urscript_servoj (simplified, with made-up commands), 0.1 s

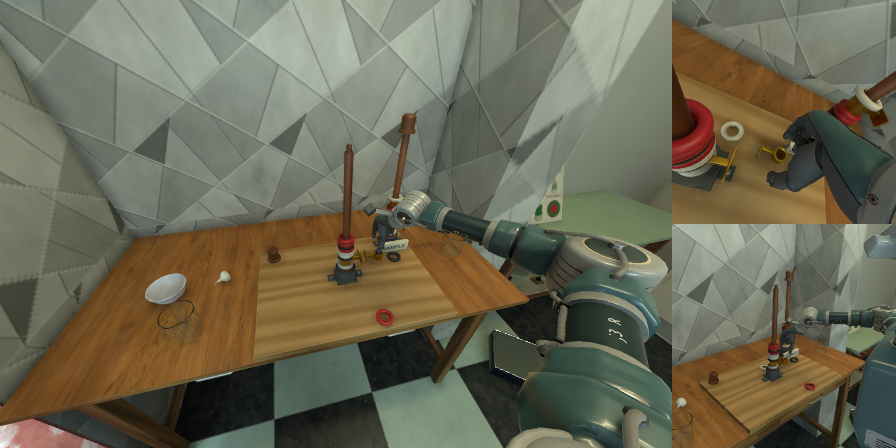R joints 81 74 -88 91 -113 50 -131, 598 -404 123, 5 16 -99, 94 -34 -1, 38, tips 15 10 125, 15 83 125, 6 44 74, -10 40 66, -22 39 60. Torso joints 671. Base. Head -25 35. Camera 133 -42 609, 74 -34 -58, -42 -91 0
servoj([1.4166, 1.2836, -1.5392, 1.5875, -1.9644, 0.8755, -2.2847])
rq_move(154)
set_thumb([0.015, 0.010, 0.125])
set_index([0.015, 0.083, 0.125])
set_middle([0.006, 0.044, 0.074])
set_ring([-0.010, 0.040, 0.066])
set_little([-0.022, 0.039, 0.060])
set_torso([0.671])
set_base([0.000, 0.000, 0.0000])
set_head([-0.4311, 0.6190])

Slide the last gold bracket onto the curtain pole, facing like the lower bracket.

servoj([1.3757, 1.2243, -1.5726, 1.4459, -1.9056, 0.7798, -2.5292])
set_ring([-0.010, 0.040, 0.065])
set_little([-0.021, 0.039, 0.059])
set_torso([0.672])
set_base([0.000, 0.000, -0.0002])
